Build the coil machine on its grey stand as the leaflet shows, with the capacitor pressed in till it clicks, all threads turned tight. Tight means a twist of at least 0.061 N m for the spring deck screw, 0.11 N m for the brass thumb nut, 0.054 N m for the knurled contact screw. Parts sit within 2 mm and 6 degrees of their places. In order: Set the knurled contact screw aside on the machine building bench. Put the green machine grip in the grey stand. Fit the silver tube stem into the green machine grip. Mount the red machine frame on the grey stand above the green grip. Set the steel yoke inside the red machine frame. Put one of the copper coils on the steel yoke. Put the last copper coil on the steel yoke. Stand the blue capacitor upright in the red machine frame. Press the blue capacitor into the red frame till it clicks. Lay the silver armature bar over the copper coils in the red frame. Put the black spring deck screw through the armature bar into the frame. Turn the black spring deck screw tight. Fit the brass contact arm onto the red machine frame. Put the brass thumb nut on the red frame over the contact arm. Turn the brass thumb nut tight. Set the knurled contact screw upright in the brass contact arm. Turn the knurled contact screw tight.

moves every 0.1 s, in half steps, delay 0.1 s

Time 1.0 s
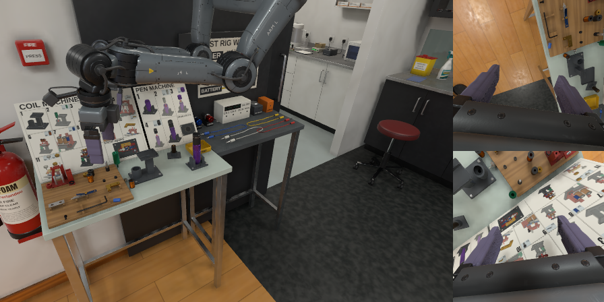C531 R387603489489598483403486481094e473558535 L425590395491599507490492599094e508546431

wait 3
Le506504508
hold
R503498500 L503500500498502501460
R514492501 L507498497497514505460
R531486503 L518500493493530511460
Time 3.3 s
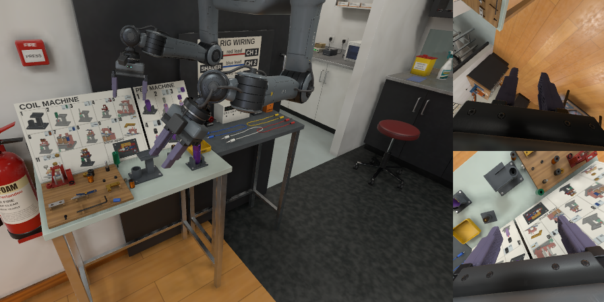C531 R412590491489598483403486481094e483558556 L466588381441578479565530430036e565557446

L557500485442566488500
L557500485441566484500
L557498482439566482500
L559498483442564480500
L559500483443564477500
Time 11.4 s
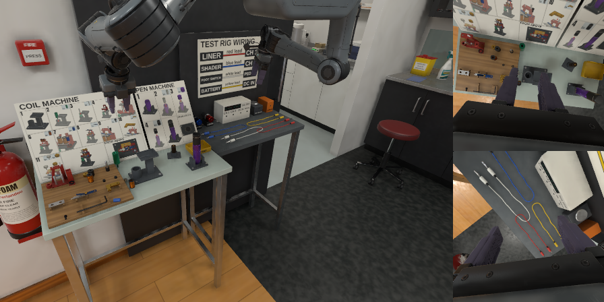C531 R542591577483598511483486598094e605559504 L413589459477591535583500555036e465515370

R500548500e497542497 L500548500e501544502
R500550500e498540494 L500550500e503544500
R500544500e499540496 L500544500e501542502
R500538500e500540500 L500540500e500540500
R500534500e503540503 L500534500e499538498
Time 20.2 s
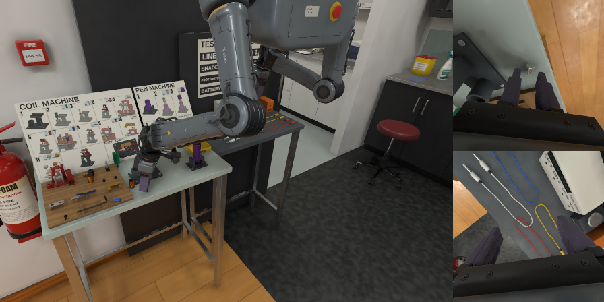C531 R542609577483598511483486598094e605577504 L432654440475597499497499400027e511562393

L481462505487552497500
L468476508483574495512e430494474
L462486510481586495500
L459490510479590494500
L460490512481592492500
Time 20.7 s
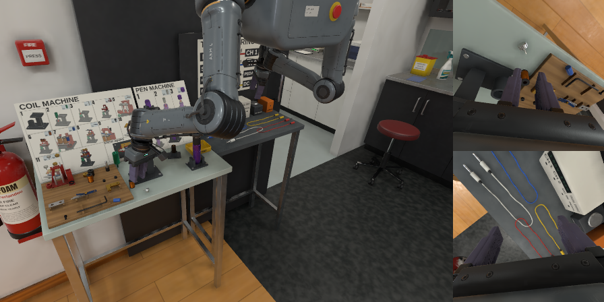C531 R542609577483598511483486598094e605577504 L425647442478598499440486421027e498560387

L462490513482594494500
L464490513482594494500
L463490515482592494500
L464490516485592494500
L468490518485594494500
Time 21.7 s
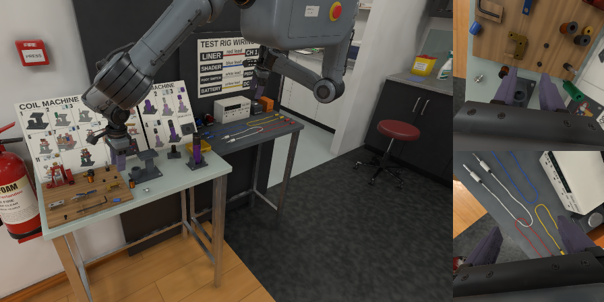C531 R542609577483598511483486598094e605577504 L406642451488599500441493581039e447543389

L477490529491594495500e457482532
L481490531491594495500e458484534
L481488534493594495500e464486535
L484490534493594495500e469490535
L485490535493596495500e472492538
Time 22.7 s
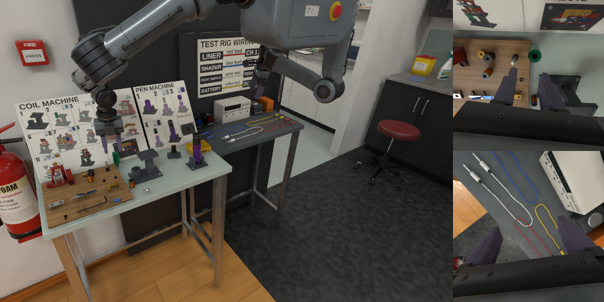C531 R542609577483598511483486598094e605577504 L396636470498600500594502535039e428536409

L493514526500564497500
L497518515500540497500
L498516507499518498500
L500508503500506500500
hold
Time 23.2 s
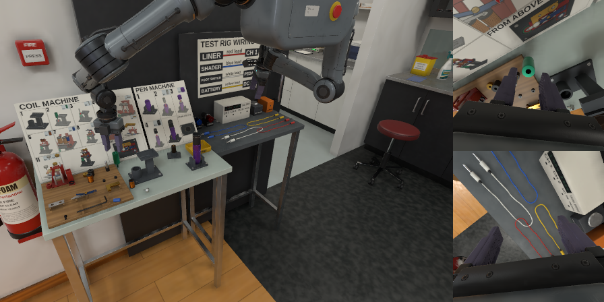C531 R542609577483598511483486598094e605577504 L395639476500600500600500492039e426538417

L499500498
hold
hold
L501508502
L500516500
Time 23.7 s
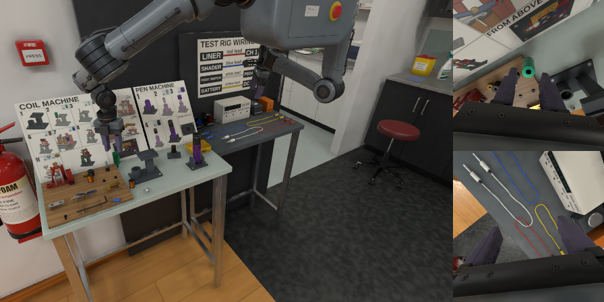C531 R542609577483598511483486598094e605577504 L395640476500600500600500492039e426538417

L500526500
L499532498
L500528500
L500518500
L499508498
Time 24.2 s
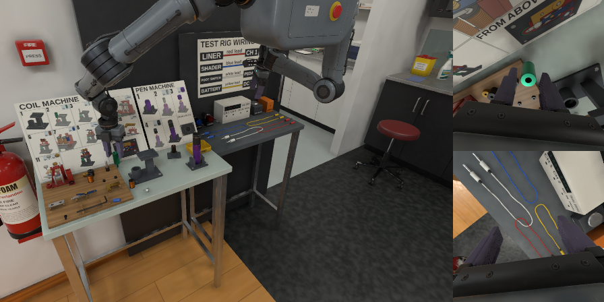C531 R542609577483598511483486598094e605577504 L394647476500600500600500492039e427541420

L500504500
hold
L500500500500500500461
hold
hold
hold
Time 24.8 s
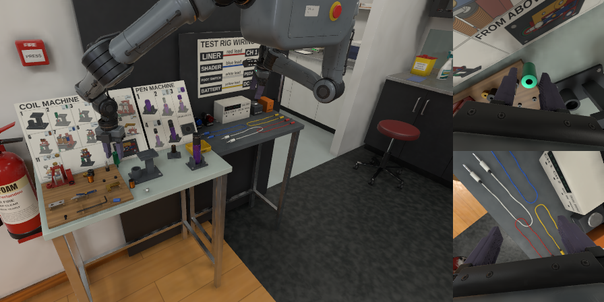C531 R542609577483598511483486598094e605577504 L394647476500600500600500492039e427542420

hold
hold
hold
hold
L502488499
L502474499
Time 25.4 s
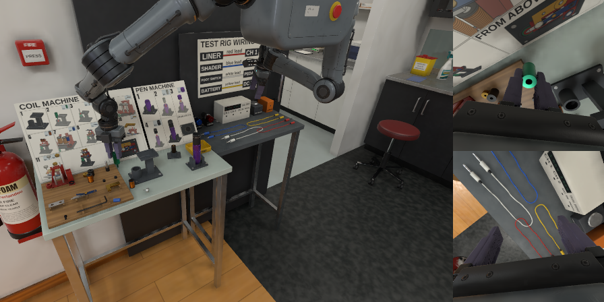C531 R542609577483598511483486598094e605577504 L394647475500600500600500492023e427542420

L503454497500504500500
L511442494500510500500
L528448480500528500500e493466457
L552464463499548498500
L572476449499566498500
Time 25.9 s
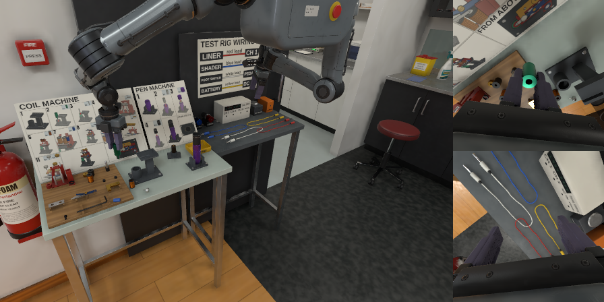C531 R542609577483598511483486598094e605577504 L399635472499600500597500476023e425535413

L580484446502574499500
L572500452502566499500
L558514461500552497500
L534518478500532497500
L512514490500514500500
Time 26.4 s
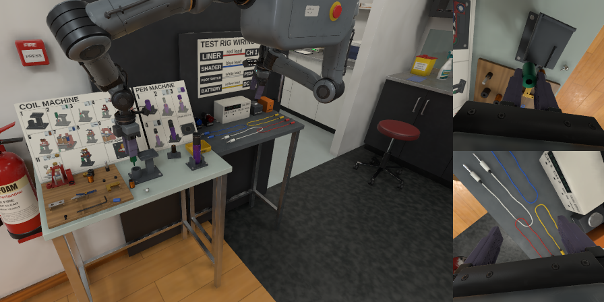C531 R542609577483598511483486598094e605577504 L418634460501600500568499426023e424521400

L503508497500504500500
L502504499
hold
hold
L498502501
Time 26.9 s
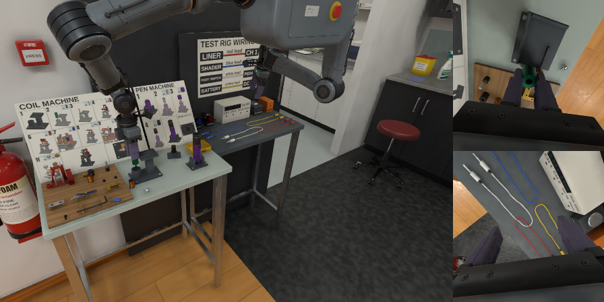C531 R542609577483598511483486598094e605577504 L419636459501600500565500424023e425521399

L498504501
L500510500
L500514500
L500516500
L500518500
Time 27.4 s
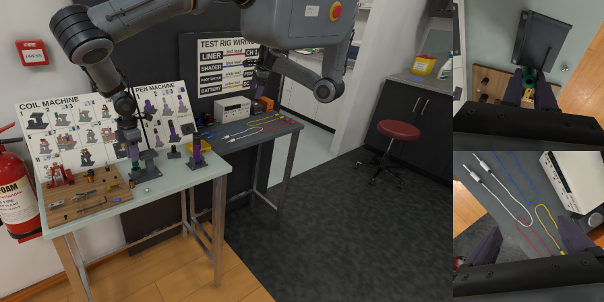C531 R542609577483598511483486598094e605577504 L419638459501600500565500424023e425523400

L500518500
L500516500
L500516500
L500516500
L500512500
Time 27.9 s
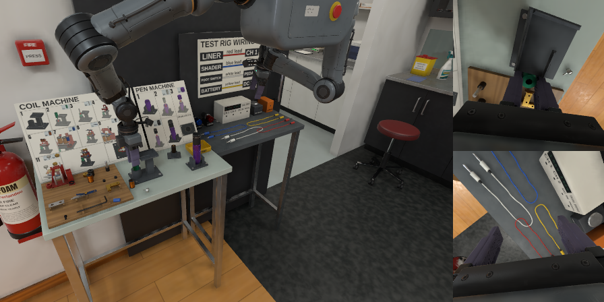C531 R542609577483598511483486598094e605577504 L419643459500600500565500424023e426527401

L500506500
hold
hold
L500502500500500500510
L500502500500500500508
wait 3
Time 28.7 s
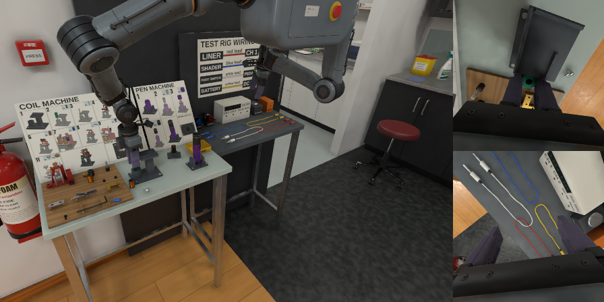C531 R542609577483598511483486598094e605577504 L419644459500600500565500424025e427528401

hold
hold
hold
L500486500
L500474500
L496462501501490504500
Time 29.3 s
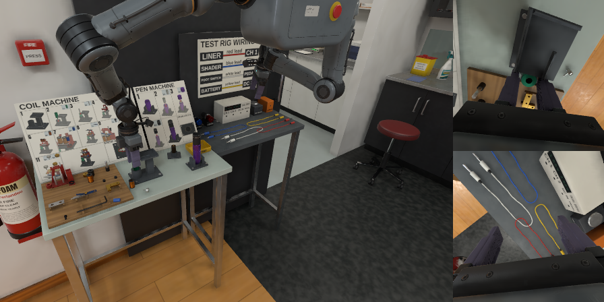C531 R542609577483598511483486598094e605577504 L419642459500600500565500424031e426526401

L490458503503476507491
L480472504509452511500
L470492504513432516500
L467504506519422518500
L464508509525416518500
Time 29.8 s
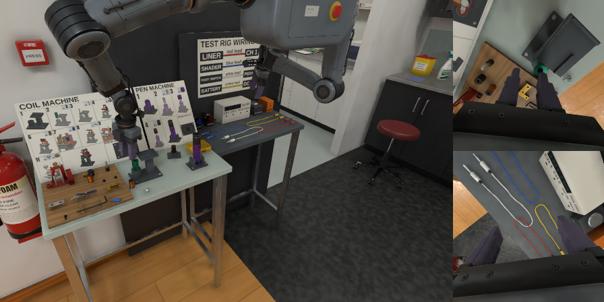C531 R542609577483598511483486598094e605577504 L413636460489599505590512458023e425520398

L463510505528416516500e513504481
L462510507533416515500
L464508506536418512500
L462508507540420511500
L462508507543420509500
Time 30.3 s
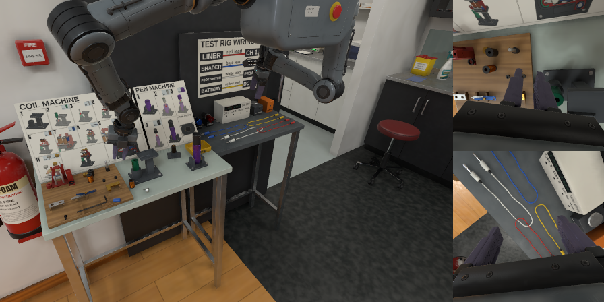C531 R542609577483598511483486598094e605577504 L403638462466593517588524541022e429521393

L465508508545424508500
L467512506542436507500
L471514506535450505500e538544487
L478512505523470502500
L490510503511488501500
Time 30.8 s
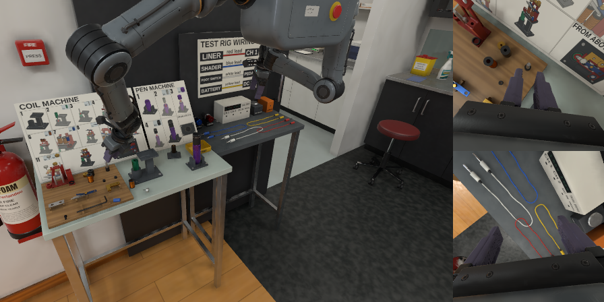C531 R542609577483598511483486598094e605577504 L394641464449583524545502589022e437531389

L495504504
hold
hold
hold
L496506501
L493514503
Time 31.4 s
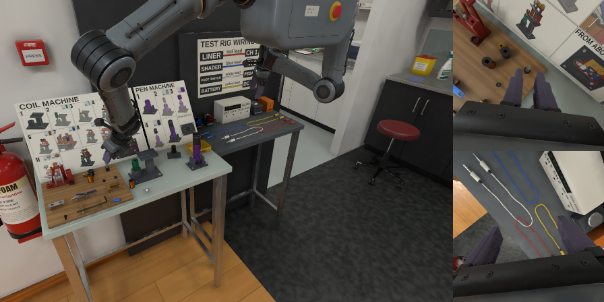C531 R542609577483598511483486598094e605577504 L392643464448582525543500590022e439534389

L488522507
L484526508
L485524507
L491516505
hold
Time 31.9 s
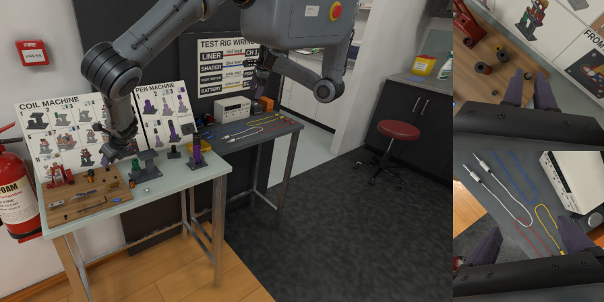C531 R542609577483598511483486598094e605577504 L389649466448582525543500590022e441540393

hold
L500500500500500500478
hold
hold
hold
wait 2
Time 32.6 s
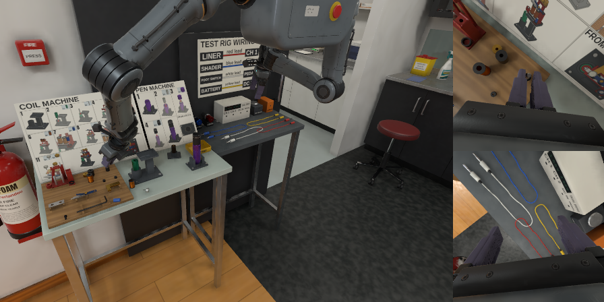C531 R542609577483598511483486598094e605577504 L389649466448582525543500590007e441540393

hold
hold
L499486498
L500470500
L506452498499506498500
L519440495499516498500
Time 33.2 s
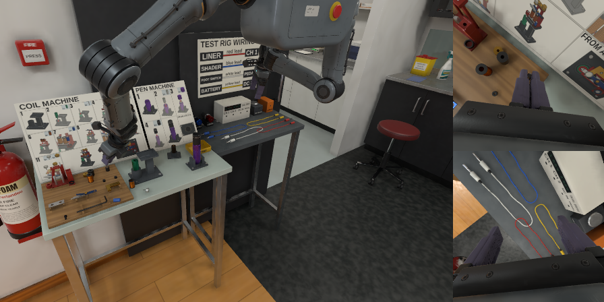C531 R542609577483598511483486598094e605577504 L389646466448582525543500590007e439537392

L546440486497536497500
L576450482496556495500
L595456480497570497500
L602460479502576499500
L586478482506564501500
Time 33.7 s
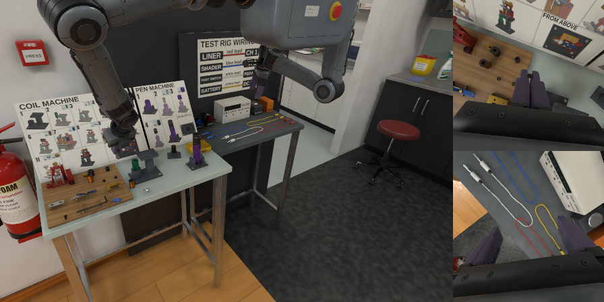C531 R542609577483598511483486598094e605577504 L408629462467584543580501560007e424504392

L563496485507546502500
L536510491504526502500
L512516496
L500512500502502499500
hold
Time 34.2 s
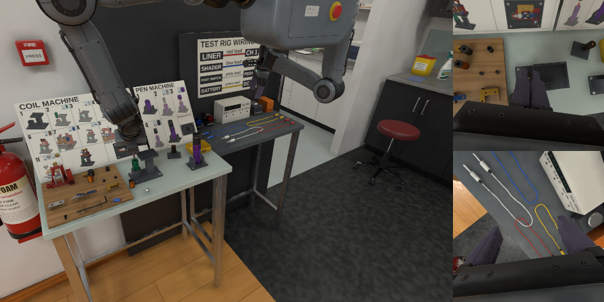C531 R542609577483598511483486598094e605577504 L419630459480582554594500534007e425503391

hold
L500500500
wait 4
L502500499498500501500
L502504499
L500510500
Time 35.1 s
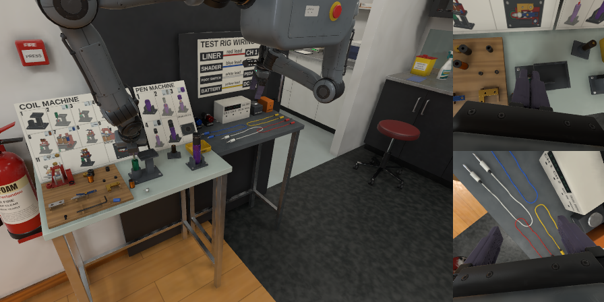C531 R542609577483598511483486598094e605577504 L420630459481582554594500534007e425505390

L498514501
L500516500
L500518500
L500516500
L500510500
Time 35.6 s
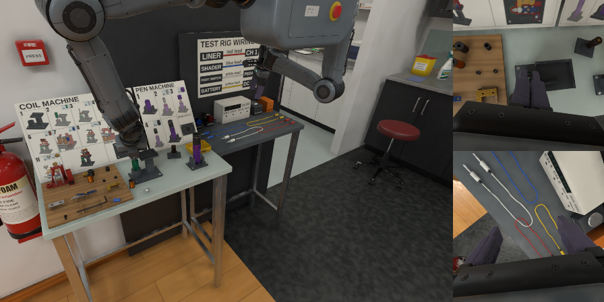C531 R542609577483598511483486598094e605577504 L419635459481582554594500534007e428509388

L499508498
L499504498
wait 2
L500500500500500500510
L500500500500500500507
hold
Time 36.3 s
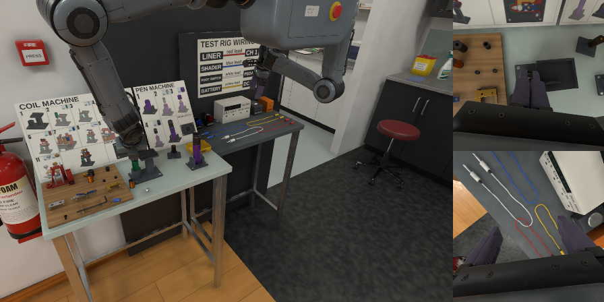C531 R542609577483598511483486598094e605577504 L419636459481582554594500534007e429511387

hold
hold
hold
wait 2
L502488493
L501476486500500500540
